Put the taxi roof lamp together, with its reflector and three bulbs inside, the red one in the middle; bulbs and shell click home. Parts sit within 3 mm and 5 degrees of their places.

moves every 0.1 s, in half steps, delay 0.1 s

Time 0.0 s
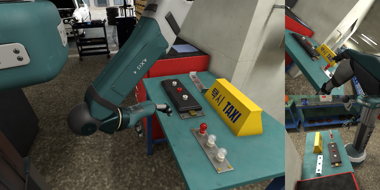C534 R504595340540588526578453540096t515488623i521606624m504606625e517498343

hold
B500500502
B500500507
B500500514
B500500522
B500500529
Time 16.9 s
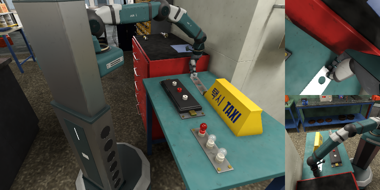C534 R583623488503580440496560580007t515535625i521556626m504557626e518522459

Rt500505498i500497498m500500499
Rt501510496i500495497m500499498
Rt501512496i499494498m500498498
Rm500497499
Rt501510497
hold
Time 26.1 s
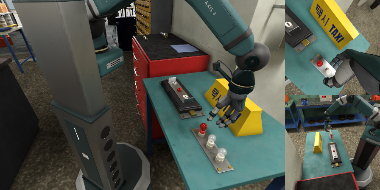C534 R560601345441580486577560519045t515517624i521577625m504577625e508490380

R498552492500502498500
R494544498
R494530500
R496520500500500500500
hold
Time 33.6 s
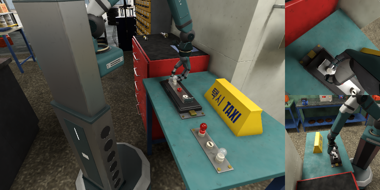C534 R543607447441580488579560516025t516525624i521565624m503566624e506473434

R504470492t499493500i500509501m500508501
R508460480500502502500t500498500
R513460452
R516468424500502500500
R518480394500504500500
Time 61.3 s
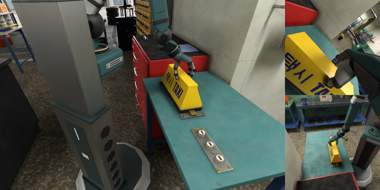C534 R548595424504599488598498519042t514515624i521572625m504572625e491459420

R498502502
R500494502
R500490502
R500490502
hold
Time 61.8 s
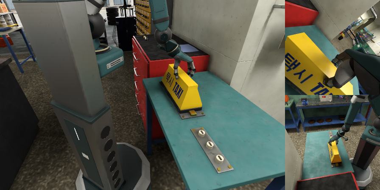C534 R548594424503599488598499519042t515515624i521572626m504573625e490458420

hold
R500494502t501513498i500492498m500495498
Rt500499500i500499500m500499500
Rt500498500i500502500m500502500
Rt500496500i500504500m500504500
R500490500t501492500i500513500m500512500
R500484498t501487500i500516500m500515500
R500470498t501493500i500512500
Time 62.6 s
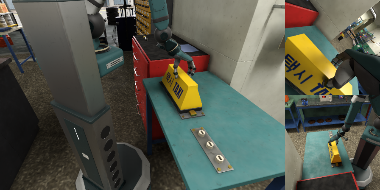C534 R548593424504599488598499519053t514510624i521578626m504578626e489457420

R498456500t500498500
R498440500m500501500
R500432500
R500432500t500501500
R500442500i500499500
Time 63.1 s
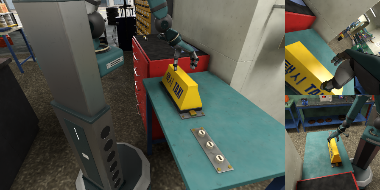C534 R548580424504599488598499519071t515504625i521590626m504589626e476450420

R500460500
R500476500
hold
hold
R502500500
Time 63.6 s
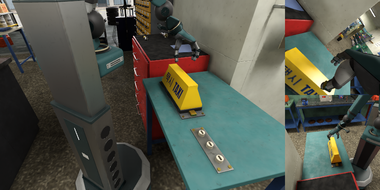C534 R547571424503599488598499519070t515504625i521589626m504589626e466447420

hold
R500500500
hold
hold
hold
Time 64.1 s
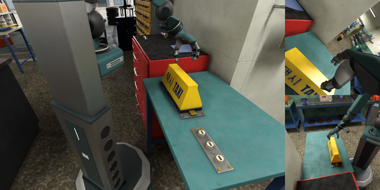C534 R548571424503599488598499519070t515504625i521589626m504589626e466447420

hold
hold
hold
hold
hold
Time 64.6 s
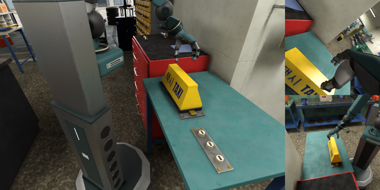C534 R548571424503599488598499519070t515504625i521589626m504589626e466447420

done
